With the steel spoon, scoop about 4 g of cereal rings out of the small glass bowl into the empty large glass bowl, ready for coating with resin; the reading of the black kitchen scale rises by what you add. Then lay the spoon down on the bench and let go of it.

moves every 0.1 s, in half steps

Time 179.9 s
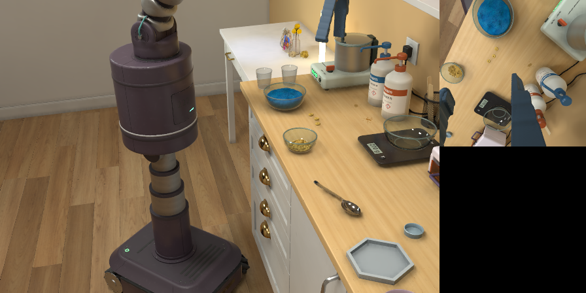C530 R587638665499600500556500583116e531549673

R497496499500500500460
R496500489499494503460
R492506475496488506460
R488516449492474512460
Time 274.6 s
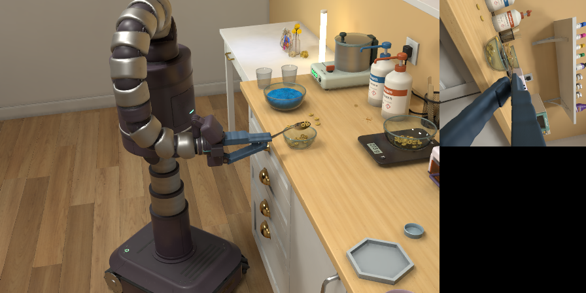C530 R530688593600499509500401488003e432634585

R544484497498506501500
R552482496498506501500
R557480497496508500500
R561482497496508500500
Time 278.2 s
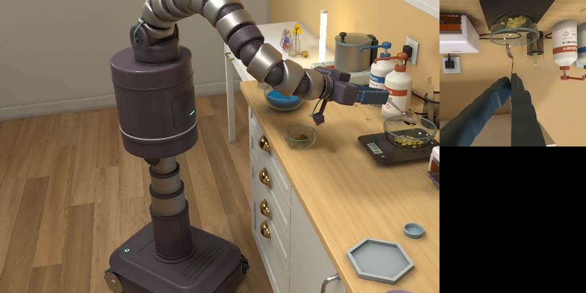C530 R608653588591531529468507595003e500594598

R460472524548542528500
R448482527550542529500
R439490531550542529500
R425496539556548532500
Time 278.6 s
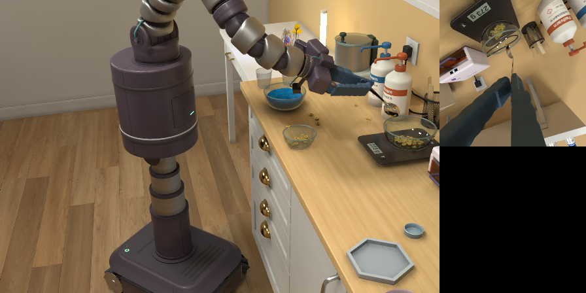C530 R597650595591540510504467594003e489576608

R416500542560554532500
R411502542563554533500
R417500535558550533500
R427504527550546529500
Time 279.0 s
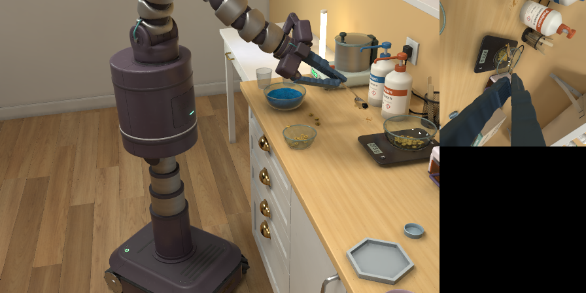C530 R579650605582558497547436561003e477562621

R439502520542538524500
R456506513528526517500
R473504508517516510500
R486500501509510505500
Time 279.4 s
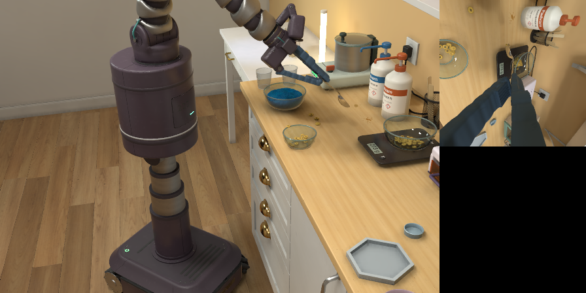C530 R570652610573568495566432533003e480552632

hold
R499498498500500500500
hold
hold
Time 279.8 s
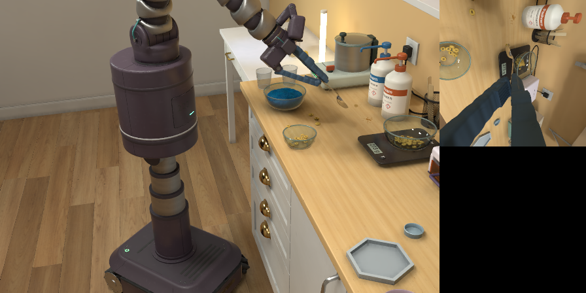C530 R569652609572569495567433532003e481551633

hold
hold
R498496501
hold
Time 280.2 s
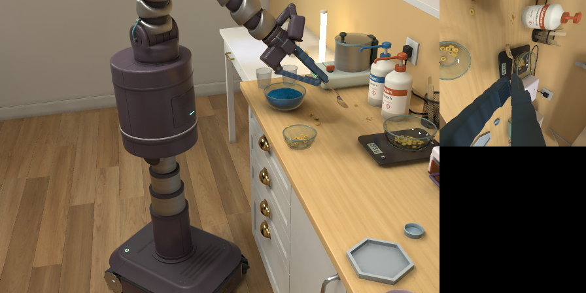C530 R569652609572569495567432532003e481551633

R496496500497494497500
R489498494486480491500
R478500487474462484500e447534433
R468502480463446476500e440546420
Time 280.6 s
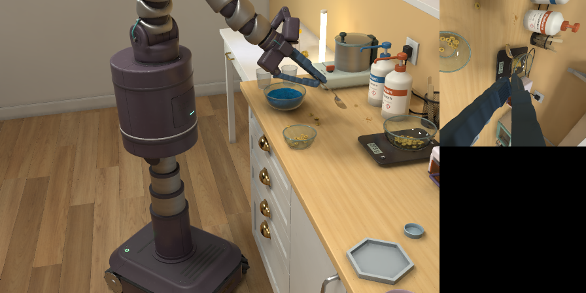C530 R567652608577564499557433548003e474555625

R464502475454436471500e442554413
R464500474451434470500e453554415
R460502475449430469500e466556415
R460500480448430467500e475554420
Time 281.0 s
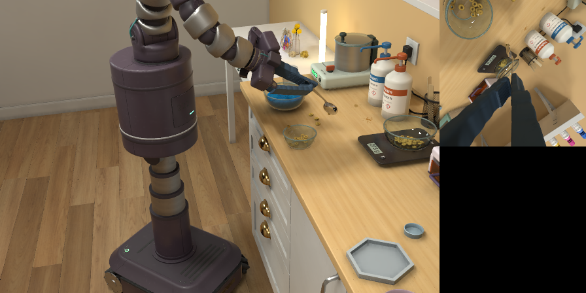C530 R559653602584550519508452587003e465566607

R458502482450432466500e486554422
R458502482450434466500
R457500485450432466500
R455502485448430467500
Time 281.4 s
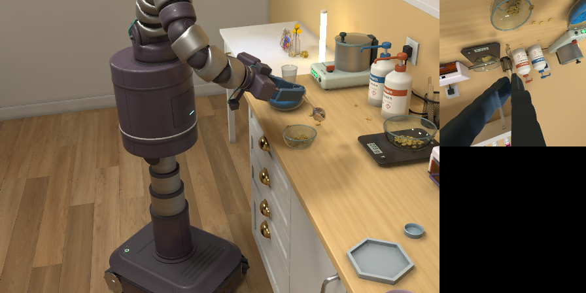C530 R550654597578543545453492588003e464576592

R458506487448432467500
R461506488453436467500
R462516491459444473500
R475532497474464483500
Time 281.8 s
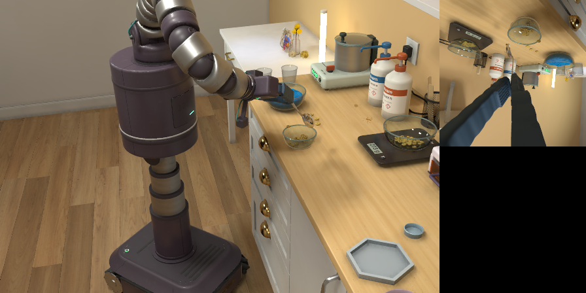C530 R540656593561548563421533552003e467584582

R488544503486480491500
R496546506
R500540504
R501532502
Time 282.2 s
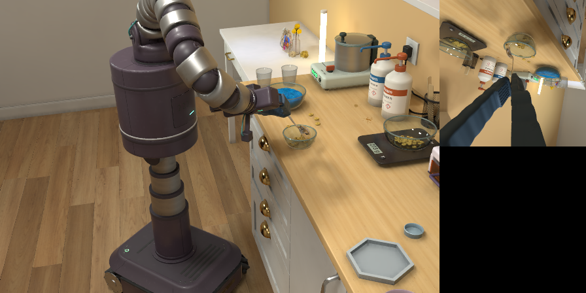C530 R539667593558549566418539542003e469592579

R501520497
R506510493
R508502488
R508498488
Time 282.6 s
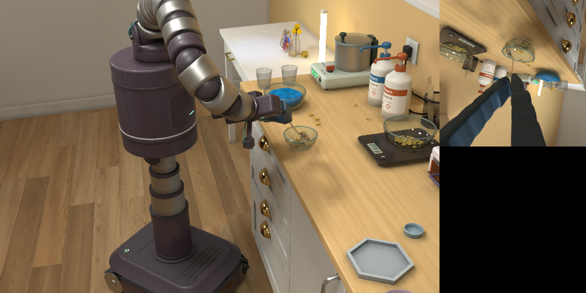C530 R540670591557550566418539542003e470596578

R504500494501504497500
R496508500507508497500
R490516502519518499500
R486522503537530500500
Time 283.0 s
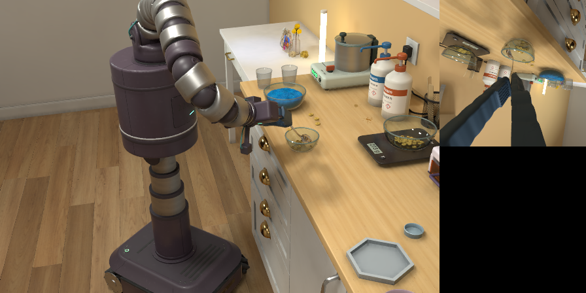C530 R540672590562544564422537550003e467601577

R487522505547538505500
R491518506553542509500
R494516513554540511500
R490514517550536512500
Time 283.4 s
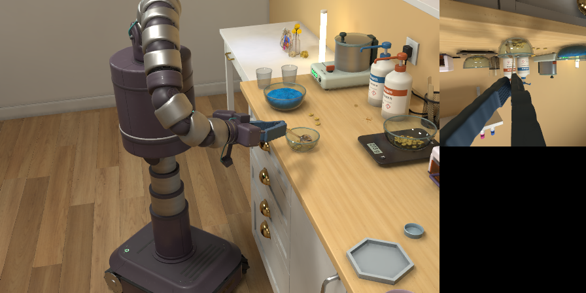C530 R538677591580523555442507581003e456613576

R485512521548532513500
R479510523545528515500
R475508519542524518500
R474506515543524522500
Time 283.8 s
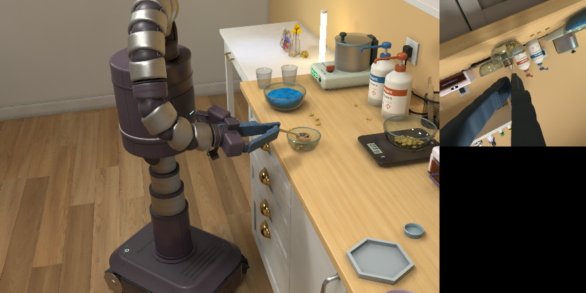C530 R534680595590515540465471589003e445616580

R474508510548528524500
R477510503552530522500
R483512500555530523500
R487512499557530525500
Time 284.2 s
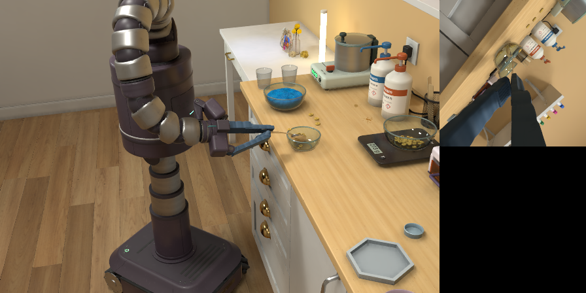C530 R530683595596517524494433574003e434616585

R488510503557530525500
R487510505560530526500
R488508507560528526500
R488506507561528523500
